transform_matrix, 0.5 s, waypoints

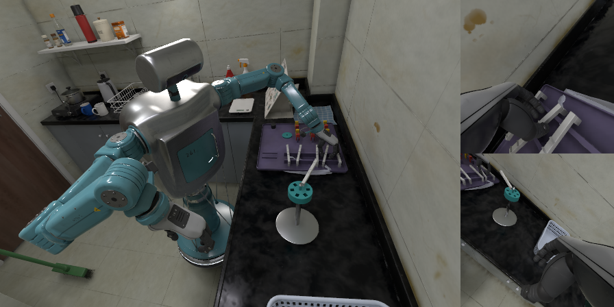R 489 -309 312, -24 -9 -97, 84 47 -26, 52, tips 15 14 124, 21 80 125, 4 80 125. L 537 445 51, 2 -3 -100, -97 -23 -1, 20, tips 15 -29 125, 24 -64 126, 6 -64 125. Base. Camera 782 -397 766, -58 53 -62, 75 65 -14
right matrix: -0.480 0.842 -0.244 0.489 0.876 0.473 -0.092 -0.309 0.038 -0.258 -0.965 0.312; gripper: 0.052; thumb: 0.015 0.014 0.124; index: 0.021 0.080 0.125; middle: 0.004 0.080 0.125
left matrix: 0.232 -0.973 0.020 0.537 -0.972 -0.232 -0.026 0.445 0.030 -0.014 -0.999 0.051; gripper: 0.020; thumb: 0.015 -0.029 0.125; index: 0.024 -0.064 0.126; middle: 0.006 -0.064 0.125
base: 0.000 0.000 0.000

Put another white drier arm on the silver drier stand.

left matrix: 0.328 -0.944 0.017 0.542 -0.944 -0.329 -0.025 0.439 0.029 -0.008 -1.000 0.064; middle: 0.006 -0.063 0.125
